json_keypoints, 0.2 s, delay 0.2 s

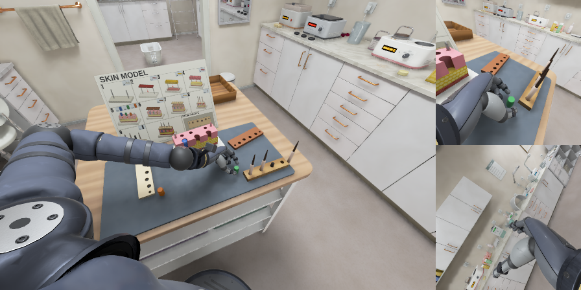R 375 -475 523, 98 -20 0, -20 -97 -11, 96, tips 15 -12 123, 21 106 124, 4 106 125, -13 107 122, -28 104 102. L 489 130 43, 11 -71 -69, -99 -15 0, 20, tips 15 -22 124, 15 -71 125, 6 -44 74, -10 -40 66, -21 -39 59. Base. Head 25 47. Camera 123 33 558, 62 29 -73, 42 -91 0
{"right": {"points": [257.6, -451.0, 522.7, 386.6, -418.3, 529.4, 363.8, -531.3, 516.3], "thumb": [14.9, -12.0, 123.1], "index": [21.1, 105.7, 124.2], "middle": [3.9, 106.3, 125.3], "ring": [-12.5, 106.7, 121.6], "little": [-28.1, 104.4, 102.2]}, "left": {"points": [475.9, 215.9, 126.0, 468.9, 127.4, 42.8, 508.6, 133.5, 42.7], "thumb": [15.1, -22.4, 124.0], "index": [14.9, -71.5, 125.1], "middle": [6.1, -43.5, 74.3], "ring": [-9.6, -40.4, 66.1], "little": [-21.4, -39.4, 59.3]}, "base": [0.0, 0.0, 0.000], "head": [0.431, 0.814]}

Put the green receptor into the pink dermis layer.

{"right": {"points": [257.2, -450.5, 522.9, 386.2, -417.7, 529.7, 363.4, -530.7, 516.5]}, "left": {"points": [475.5, 214.4, 125.1, 469.5, 126.0, 41.7, 508.6, 132.2, 41.7], "thumb": [15.2, -22.3, 124.0], "index": [14.7, -71.1, 125.1], "middle": [5.7, -43.6, 74.5], "ring": [-9.6, -40.5, 65.5], "little": [-21.3, -39.4, 59.3]}, "head": [0.428, 0.814]}
